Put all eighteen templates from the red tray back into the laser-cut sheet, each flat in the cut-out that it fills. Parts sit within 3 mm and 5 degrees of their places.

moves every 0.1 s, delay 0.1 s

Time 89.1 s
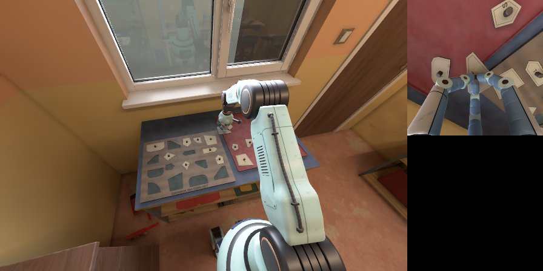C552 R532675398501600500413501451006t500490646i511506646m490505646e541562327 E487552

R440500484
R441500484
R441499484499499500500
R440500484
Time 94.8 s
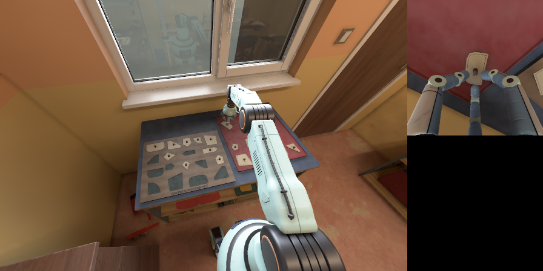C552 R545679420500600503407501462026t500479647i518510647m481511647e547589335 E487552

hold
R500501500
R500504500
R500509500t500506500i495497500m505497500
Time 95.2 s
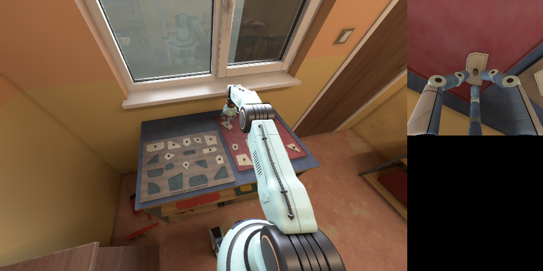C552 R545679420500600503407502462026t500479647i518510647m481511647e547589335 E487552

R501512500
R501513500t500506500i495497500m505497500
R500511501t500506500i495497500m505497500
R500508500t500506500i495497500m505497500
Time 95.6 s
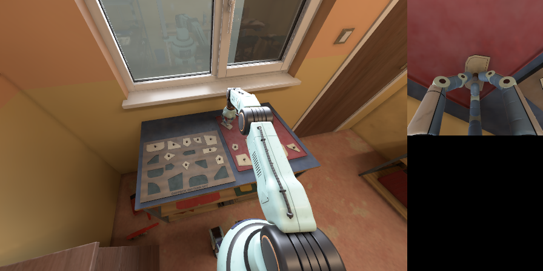C552 R545684420500600503407502462015t500485647i513508647m486508647e547592336 E487552

Rt500506500i495497500m505497500
Rt500502499i498499499m502499499
Rt500506496i492496495m509495494
Rt500511493i487492491m515492490
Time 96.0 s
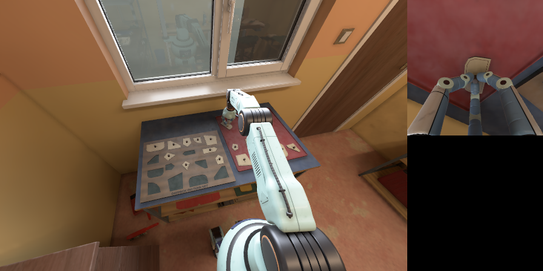C552 R545685420500600503407502462009t500488648i511506648m488507648e547594336 E487552

Rt500514492i483490489m518490488
R500496501t500513493m517490489
R499491500500501501500i484491490
R495486496500503501500t500508496i489494493m512493493
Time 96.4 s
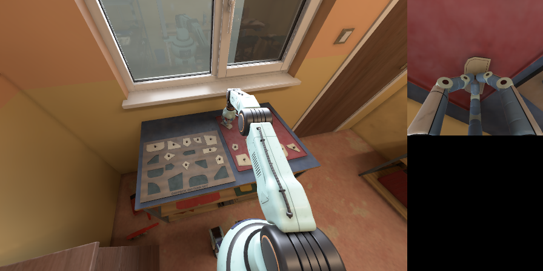C552 R545685420500600503407502462006t500490646i510505646m490506646e547593336 E487552

R490483491500505500500
R480483483500510500500
R470485475500516500500
R459489466500522500500t500509495i488494493
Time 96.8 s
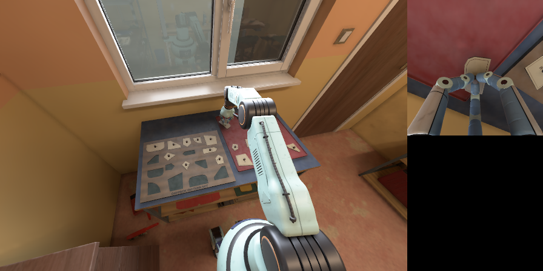C552 R538678415500600504403501474007t500489646i510505646m489506646e544581334 E487552

R452493460499526500500t500511495i486493492m514491492
R449496457499527501500t500512494i484492491m516490490
R449499457499527501500i484491490
R450500457499528501500
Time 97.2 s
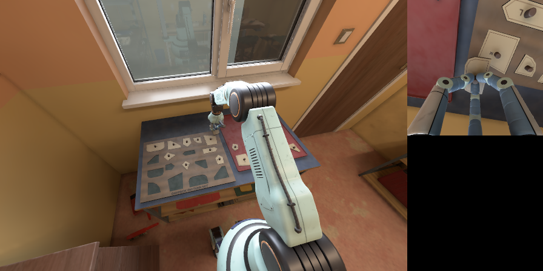C552 R518675398501600504401501512006t500490646i510506646m489506647e533564326 E487552

R449500457499529501500m517490489
R449500458499528501500
R449500458499528501500
R449500458499528501500
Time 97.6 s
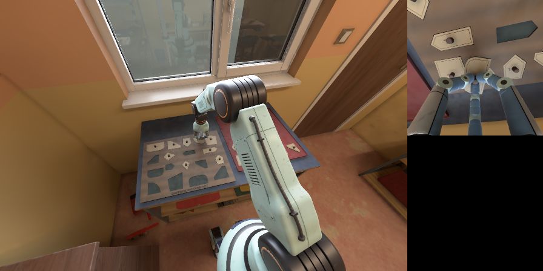C552 R495675379502600503414500552006t500490646i510505646m489506646e522555318 E487552

R449499457499528501500
R450500458499528501500
R450500459499527501500
R449500457499528501500
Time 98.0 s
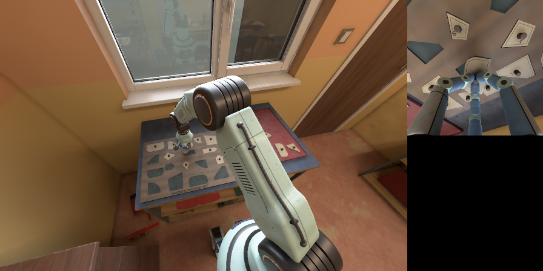C552 R473675361503600502443500582006t500490646i510505646m489506646e510552310 E487552

R449500458499528501500
R449501458499528501500
R450502459499528501500
R456506463499525501500
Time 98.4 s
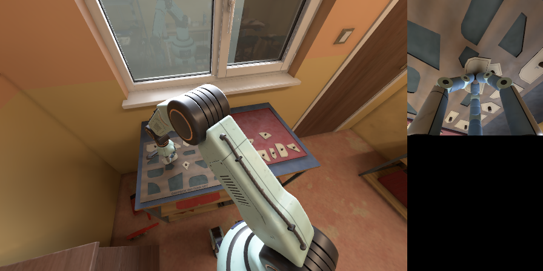C552 R450675342503600500482500598006t500490646i510505646m489506646e498552301 E487552

R461509467499522501500
R470511475499517501500
R479512482499512501500
R488510490500506501500
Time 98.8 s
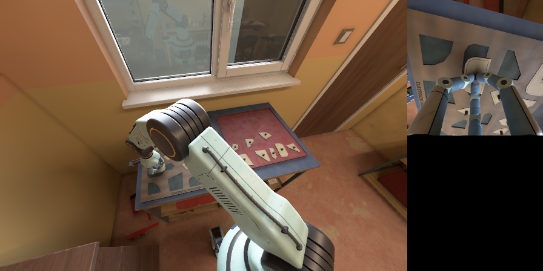C552 R435679329503600499512501599006t500490646i510505646m489506646e488557295 E487552

R494506496500503500500
R498503499
hold
hold
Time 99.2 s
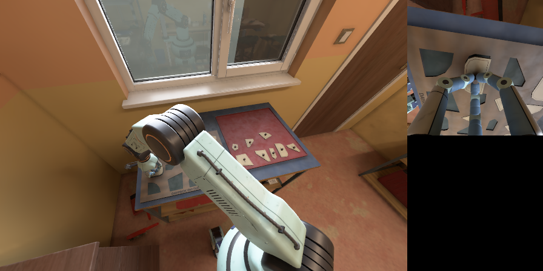C552 R432682327503600499516501599006t500490646i510505646m489506646e485560294 E487552

R501500500t500512493i484492490
R500503500
R499505501
R499506501
R500506500
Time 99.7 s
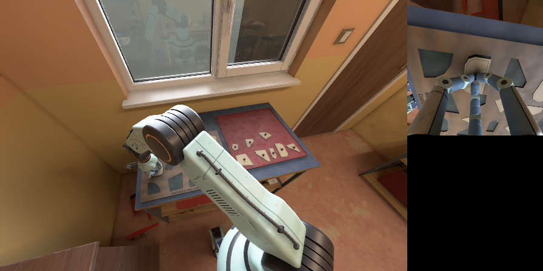C552 R432683327502600499516501599006t500490646i510506646m489506646e485560294 E487552

R501506499
R500505500
R500503500
hold
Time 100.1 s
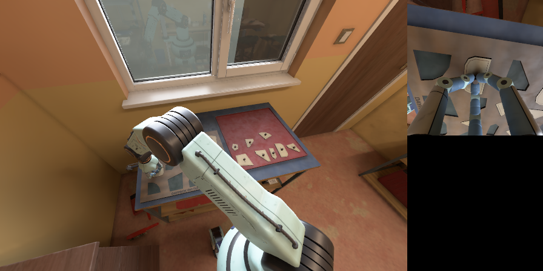C552 R432685327502600499516501599006t500490646i510506646m489506646e484562295 E487552

hold
R500502500t500507497i491496495m509494495
Rt500501500i499500500m501499500
Rt500498500i502501500m498501500
R500500500t500496500i503502500m497502500
R500496500t500491500i507504500m493504500
R501490500t500491500i508505500m492504500
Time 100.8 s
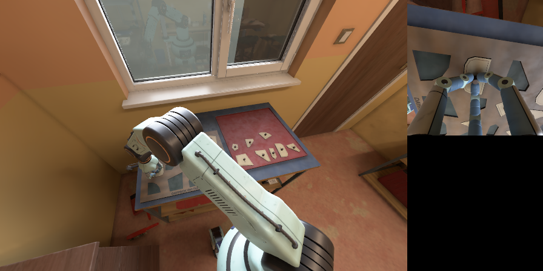C552 R432685327502600499516501599011t500487646i512507646m487507647e484562295 E487552

R506485500t500494500i505503500m495503500
R513483502m498501500
R526485505
R539488507m501500500
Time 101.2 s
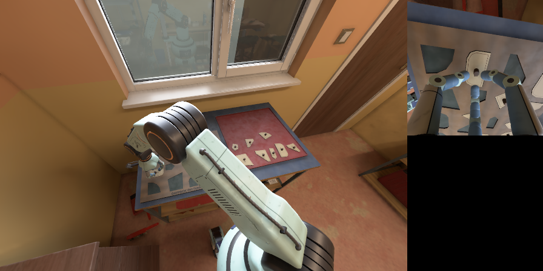C552 R435680328502600499516501599026t500479646i518511646m481511647e487557294 E487552

R552492509
R561496510
R566499510500500500500
R567500511
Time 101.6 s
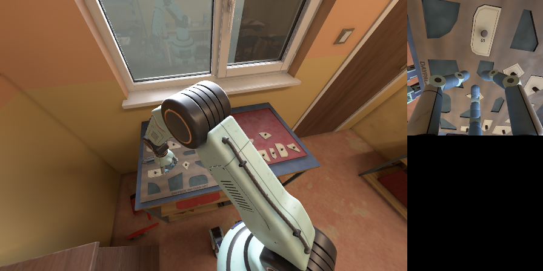C552 R453676331502600499516501599026t500479646i518511646m482511647e499546297 E487552

R566500511
R566500511
R566500510
R564500510501500500500
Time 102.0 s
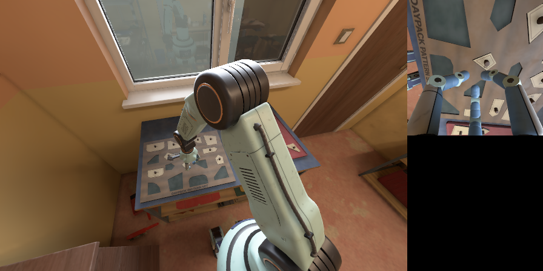C552 R482676335501600499516501599026t500479646i518511646m482511646e514539301 E487552

R565500511
R566500511
R566500511
R565501511
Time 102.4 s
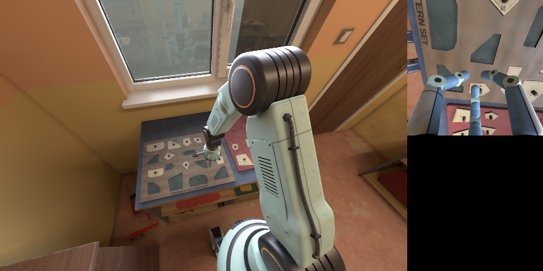C552 R515676340500600499516501599026t500479646i518511646m482511646e529535304 E487552

R565500511
R564500511501500499500
R560502510
R551504508
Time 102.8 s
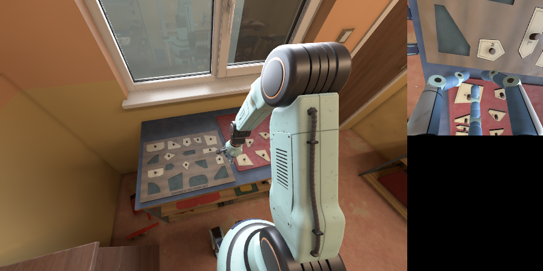C552 R543676345500600500516500599026t500479646i518511646m482511646e545534307 E487552

R539505507
R528505505
R515504503
R507504501
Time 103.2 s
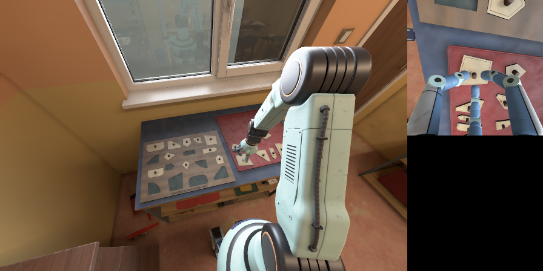C552 R561678347500600500516500599026t500479646i518511646m482511646e554537310 E487552

hold
hold
hold
R499504501
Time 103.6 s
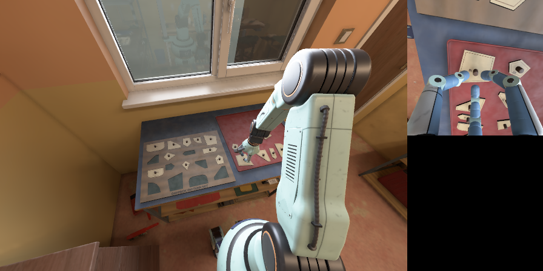C552 R563679348500600500516500599026t500479646i518511646m482511646e555537310 E487552

R499508501t500505500i496498500m504497500
R500512501
R500513500m504497500
R500510500t500505500i496498500m504498500
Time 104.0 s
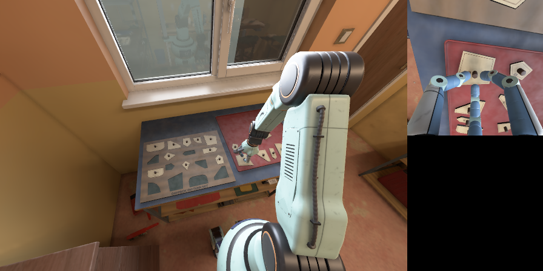C552 R563682348500600500516500599020t500482646i516509646m484509647e556540312 E487552

R499506500i496498500m504498500
R500504500t500505500i496498500m505498500
R500501500t500505500i496497500m505497500
Rt500499500i498499500m503499500
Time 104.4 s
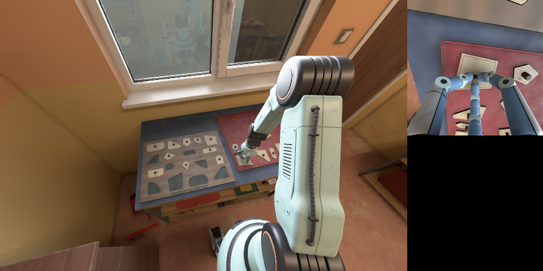C552 R563685348500600500516500599011t500487647i512507647m488507647e556542315 E487552

Rt500504497i494496496m506496496
Rt500509494i488493492m512493491
R500496500t500514493i484491490m516491489
R499492499
